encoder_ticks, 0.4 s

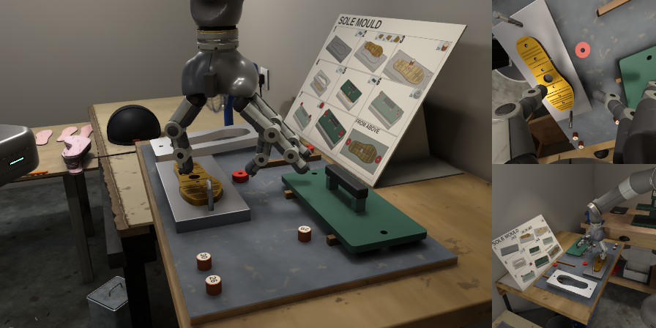R joints -16 21 -4 104 -16 66 -16, 566 114 75, -1 0 -100, 99 16 -1, 84, tips 0 -62 176, 30 125 157, 0 45 175, -30 124 157. Torso joints 688. Base. Camera 821 -501 332, -31 88 -36, 95 32 -3
1867,2286,2002,3226,1867,2797,1863,84,0,-62,176,30,125,157,0,45,175,-30,124,157,688,0,0,2048

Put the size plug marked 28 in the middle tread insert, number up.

1876,2342,1957,3143,1883,2825,1993,53,0,-48,174,30,124,157,0,27,161,-30,124,157,688,0,0,2048
